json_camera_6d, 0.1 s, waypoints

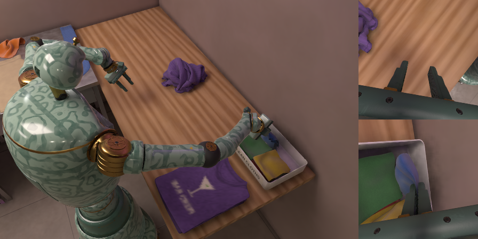R 412 51 1344, 59 19 78, 60 -75 -27, 3. L -268 -175 1508, 54 63 56, -56 77 -32, 40. Base. Camera 1984, -3 -64 -77
{"right": {"position": [0.412, 0.051, 1.344], "rotation": [-0.535, -0.634, 0.559, 0.602, -0.750, -0.274], "gripper": 0.003}, "left": {"position": [-0.268, -0.175, 1.508], "rotation": [0.630, 0.144, -0.763, -0.558, 0.767, -0.316], "gripper": 0.040}, "base": [0.000, 0.000, 0.000]}

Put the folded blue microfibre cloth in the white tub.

{"right": {"position": [0.399, 0.059, 1.344], "rotation": [-0.536, -0.634, 0.557, 0.600, -0.750, -0.277], "gripper": 0.000}, "left": {"position": [-0.268, -0.175, 1.508], "rotation": [0.633, 0.142, -0.761, -0.563, 0.759, -0.326], "gripper": 0.040}, "base": [0.000, 0.000, 0.000]}
